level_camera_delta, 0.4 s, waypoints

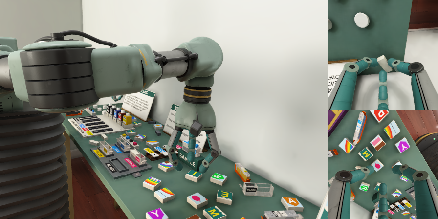R 77 261 505, 0 100 0, -81 0 59, 45, tips 0 -30 147, 26 15 147, -26 15 147. L -291 340 1482, 5 99 11, -87 -1 49, 23, tips 0 19 146, 17 -10 146, -17 -10 146. Base. Camera 390, 1 26 97, 100 -5 0

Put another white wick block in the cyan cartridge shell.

R500500500500500500499t500500500i500500500m500500500 L502453490500504500485t500497499i498502499m502502499 B500500500
